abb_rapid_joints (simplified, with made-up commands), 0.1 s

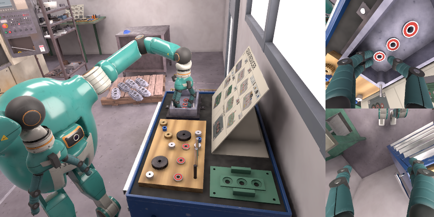R joints 109 68 -55 122 114 -103 -6, 367 -149 1073, 0 0 -100, 0 100 0, 126, tips 0 -75 146, 12 74 147, -12 74 147. L joints 131 118 -109 114 -74 87 87, 363 462 996, 3 -7 -100, 39 92 -5, 31, tips 0 26 145, 12 -22 147, -12 -22 147. Torso joints 438. Base. Camera 842 -281 1534, -54 66 -52, 80 59 -8
T_ROB_R: MoveAbsJ [109.0,67.8,-55.0,122.3,113.6,-103.0,-6.3], v10, fine, tool0;
T_ROB_R: g_MoveTo 126.1;
T_ROB_R: Set_thumb [0.0,-74.9,145.6];
T_ROB_R: Set_index [11.5,73.7,146.7];
T_ROB_R: Set_middle [-11.5,73.7,146.7];
T_ROB_L: MoveAbsJ [130.7,118.4,-108.9,114.0,-74.2,86.5,86.7], v10, fine, tool0;
T_ROB_L: g_MoveTo 31.4;
T_ROB_L: Set_thumb [0.0,26.2,145.1];
T_ROB_L: Set_index [11.5,-22.2,146.9];
T_ROB_L: Set_middle [-11.5,-22.3,146.8];
Set_torso [437.9];
Set_base [0.0,0.0,0.0];

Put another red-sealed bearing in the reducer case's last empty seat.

T_ROB_L: MoveAbsJ [130.9,117.4,-107.9,113.1,-73.5,89.0,87.0], v80, fine, tool0;
T_ROB_L: g_MoveTo 30.0;
T_ROB_L: Set_thumb [0.0,24.2,146.1];
T_ROB_L: Set_index [11.5,-22.7,147.0];
T_ROB_L: Set_middle [-11.5,-22.4,146.7];
